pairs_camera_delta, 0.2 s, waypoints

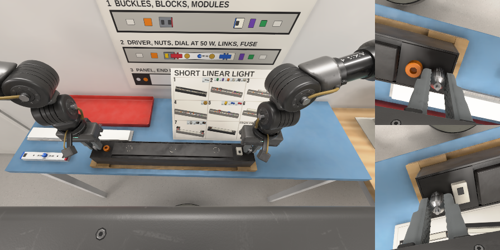R 223 85 584, 0 54 84, -100 -5 3, 19. L -333 75 592, 0 54 84, -100 0 0, 19. Base. Head 0 57. Camera 1500, 0 -54 -84

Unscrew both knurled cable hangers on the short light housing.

R: position x=+0 y=+1 z=+0 rotation rx=+0.0 ry=-0.6 rz=-0.9 grip=-9 | L: position x=+1 y=+0 z=+0 rotation rx=+0.0 ry=-0.4 rz=-0.6 grip=-9 | base forward=+0 left=+0 turn_left=+0.0
